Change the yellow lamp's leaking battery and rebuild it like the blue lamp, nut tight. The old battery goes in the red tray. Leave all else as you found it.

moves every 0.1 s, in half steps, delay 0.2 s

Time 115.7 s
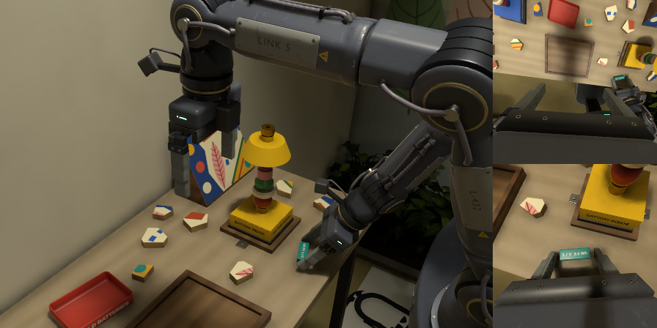C532 R532690462444582513522500598072e587572426 L484608413500600500550500586110e551549372

R503482500 L507500515500504500497
R501466502 L513502531500510500489
R501458507 L524506556500518500500
R502456514498496501500 L531508576500524500482
R500456531497486505500 L537510592500528500500
R498458549497478508500 L537510595500530500491
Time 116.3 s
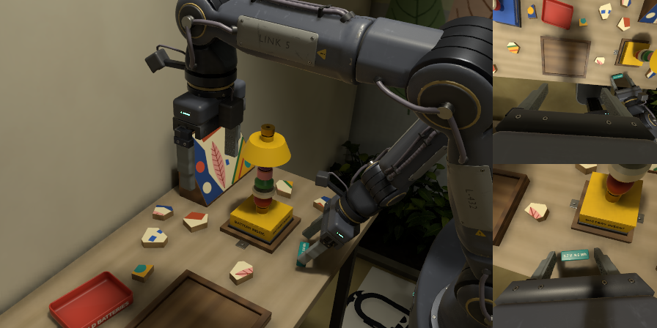C532 R532683462444582513522500598072e591564432 L487609421501600500558500581092e549550375

R495456565495470510500e496460622 L537510595501530502500
R494452573495466512500 L537510595501530502491
R495456571495468512500 L537510595500530500500
R492460562495472512500 L539512598500532500491
R492472546497478508500 L537512595500530500500
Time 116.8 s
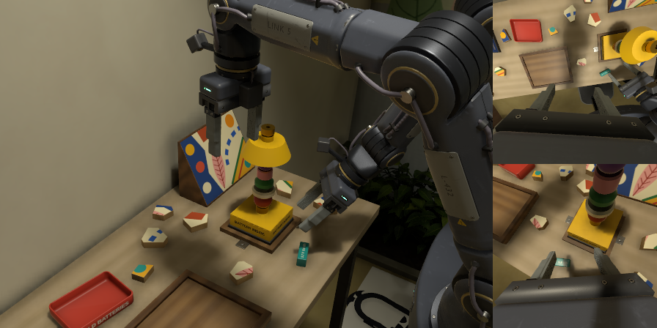C532 R531673475437578498501504600072e592555455 L495612443500600500576500565071e547551384

R493480532497480505500 L536510591501530502491
R492480533497476508500 L537512592501530502500
R488476542495470512500 L537512595500530500492
R488474547493466514500e492518555 L535512594500530500500
R486474549495464512500 L532510583500526500497
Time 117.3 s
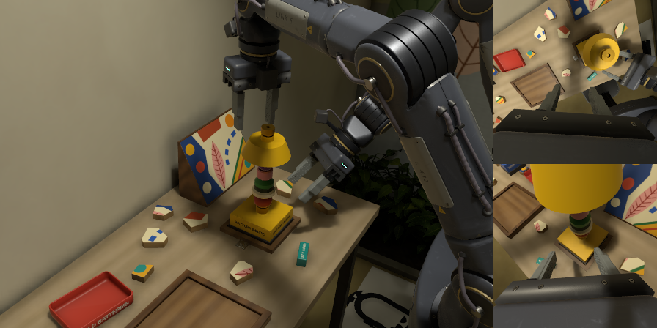C532 R529665488434572480478507597072e596553480 L504615468500600500591500542053e543556400

R485474547495464512500 L525506560501520502500
R485474547495464512500 L517504538503516500500
R485474547495466512500 L507500518502528499500
R485476544495468512507 L504500505500546500500
R486480536495472510500 L500498497500570500500
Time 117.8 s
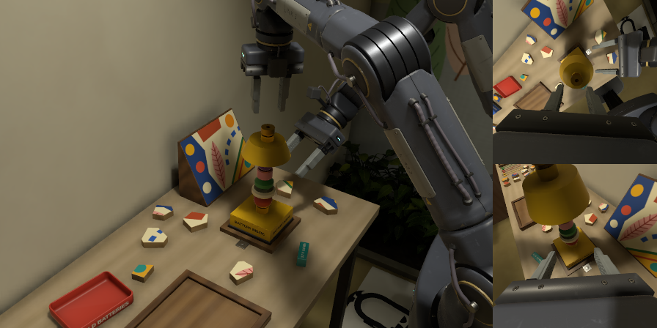C532 R524658502437562453445507583072e592560495 L511618488500600500598500519042e542563416

R488482529495476510520 L502498496500590500500
R489482530496472511500 L502500496500602500500
R487480537495468512533 L500500497500604500500
R487478540495466512500 L502498499500606500500
R488478539495468512514 L502498499500606500500
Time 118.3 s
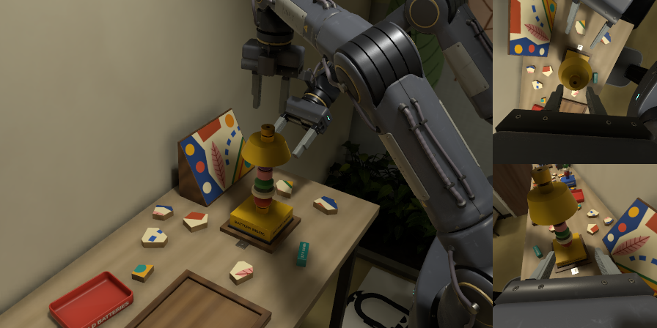C532 R521653512447554435425505566089e587570505 L511618488500600500585500448042e539565415

R491482529495476510500 L502498496500606500500
R494488518495484507500 L502498496500606500500
R498494507498492504500 L500500497500606500500
L502500499500600500500
L502498499500582500500
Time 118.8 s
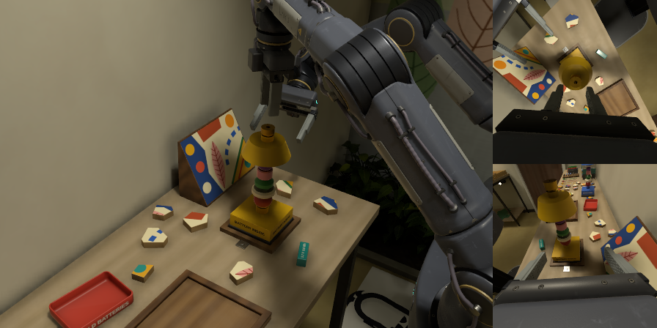C532 R518650520458547422412501548110e584580513 L511618488500600500517500401042e537567414

L502498496500562500500
L502498496500532500500
hold
L502498499
hold
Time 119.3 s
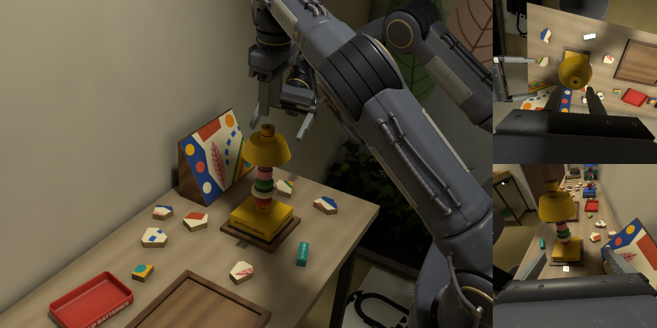C532 R518649520459547422412500547110e583580513 L511618488500600500453500412042e535568414

hold
hold
R500498497 L502498496
R500498494 L503498495
hold
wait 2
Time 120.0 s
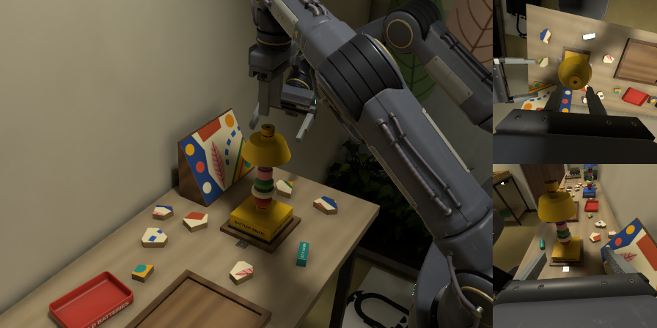C532 R518649520459547422412500547110e583580513 L511618488500600500454500411042e535568413

L500512497
L502528496501500502496e486510493
L500548494
L500556494
L499546496
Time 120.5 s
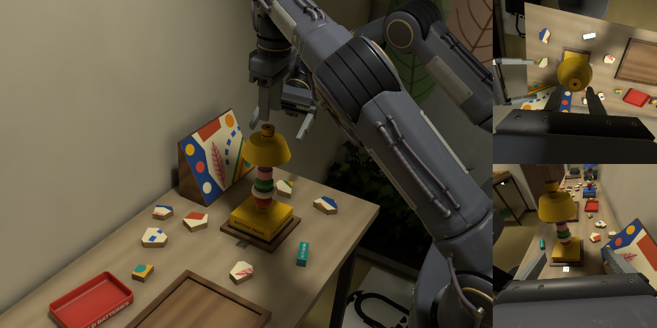C532 R518649520458547422412500547110e583580513 L512622488499600500454500411042e534569412

L500530497
L502514499
hold
hold
L502498496500500500462
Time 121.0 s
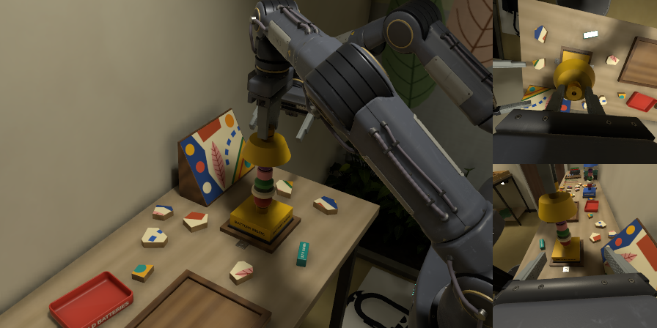C532 R518649520459547422412500547110e584580513 L511631487499600500454500411038e531570411

hold
hold
hold
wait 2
L499498496500490500500
L499498496502476499500
